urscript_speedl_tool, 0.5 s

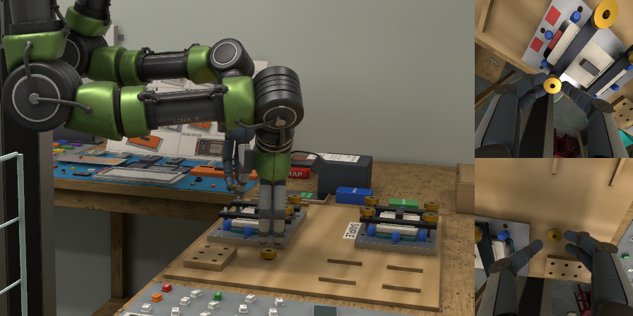R 63 357 1191, -1 100 0, -1 0 -100, 33, tips 0 -26 145, 12 24 147, -12 25 147. L 11 332 1408, 0 100 0, 25 0 -97, 19, tips 0 18 145, 12 -19 147, -12 -17 147. Base. Camera 411, 1 20 98, 100 -3 0

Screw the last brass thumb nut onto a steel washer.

speedl(in_tool([-0.001, 0.000, 0.019, 0.00, 0.02, 0.00]), a=5) # right
rq_move(189) # right
set_thumb([0.000, 0.000, 0.000]) # right
set_index([0.000, 0.000, 0.000]) # right
set_middle([0.000, 0.000, 0.000]) # right
speedl(in_tool([0.001, 0.000, 0.012, 0.00, 0.00, 0.00]), a=5) # left
rq_move(247) # left
set_thumb([0.000, 0.000, 0.000]) # left
set_index([0.000, 0.000, 0.000]) # left
set_middle([0.000, 0.000, 0.000]) # left
set_base([0.000, 0.000, 0.000])
